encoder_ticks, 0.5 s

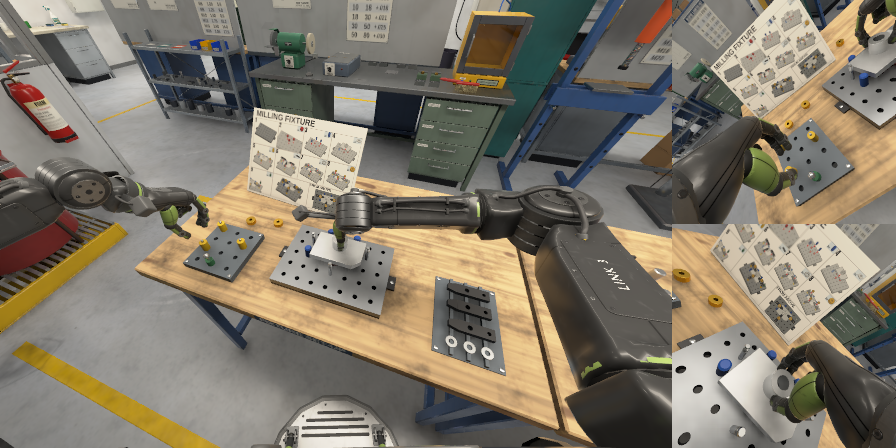R joints 84 23 -96 103 46 -79 92, 507 -19 88, -1 5 -100, 100 -6 -2, 33, tips 15 23 124, 23 72 125, 6 71 125, -10 43 56, -22 42 51. L joints 95 76 -96 107 87 -52 7, 488 336 161, -1 0 -100, -91 42 1, 27, tips 15 -26 124, 24 -68 125, 6 -68 125, -10 -41 66, -22 -39 60. Torso joints 460. Base. Head -1 46. Camera 105 1 570, 69 -1 -72, -2 -100 0
3003,2307,951,3224,2570,1150,3093,33,15,23,124,23,72,125,6,71,125,-10,43,56,-22,42,51,3127,2914,960,3262,3032,1453,2129,27,15,-26,124,24,-68,125,6,-68,125,-10,-41,66,-22,-39,60,460,0,0,2048,2036,2572

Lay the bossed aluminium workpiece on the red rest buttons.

2994,2304,949,3215,2562,1157,3092,19,18,53,114,21,56,121,6,56,121,-10,43,55,-21,41,52,3127,2915,960,3263,3032,1453,2130,28,15,-26,124,24,-68,125,6,-68,125,-10,-41,66,-21,-39,60,461,0,0,2048,2036,2572
